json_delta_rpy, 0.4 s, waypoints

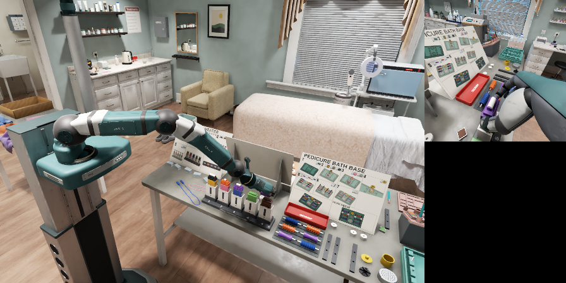R 674 482 193, -1 55 -84, 100 -2 -3, 25, tips 16 20 124, 15 74 125, 6 45 63. Base. Camera 906 -468 958, -43 77 -46, 87 49 1

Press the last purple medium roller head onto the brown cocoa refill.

{"arm": {"position": {"x": 9.6, "y": 3.5, "z": -4.2}, "rotation": {"roll": 0.2, "pitch": -0.4, "yaw": -0.2}, "grip": 0.10, "thumb": {"thumb_x": 2.1, "thumb_y": 25.1, "thumb_z": -6.9}, "index": {"index_x": 3.1, "index_y": -26.0, "index_z": -7.1}, "middle": {"middle_x": 0.0, "middle_y": 0.0, "middle_z": -0.1}}}
